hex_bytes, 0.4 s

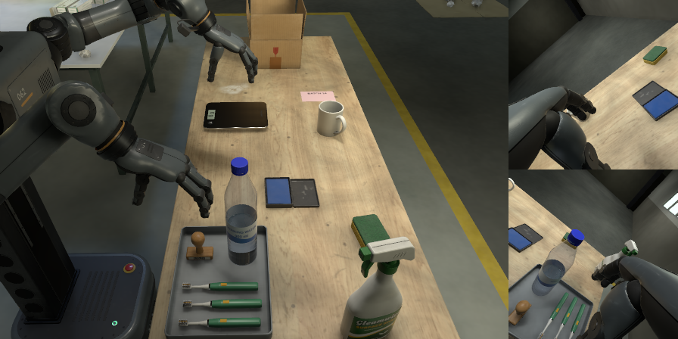R -145 481 496, 0 100 0, 100 0 2, 96, tips 17 -13 122, 29 106 124, 6 107 125, -18 107 121. L -62 486 964, 1 100 -1, -100 1 -3, 91, tips 17 8 123, 28 -99 125, 6 -101 125, -17 -100 121. Camera 1581, 0 64 77, 100 0 0

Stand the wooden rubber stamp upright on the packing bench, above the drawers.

68C9BC67A800800800000800800800800800800800800800800800800BB78E69948A68886B36788027748017EE8B68068008AE8008108B6801
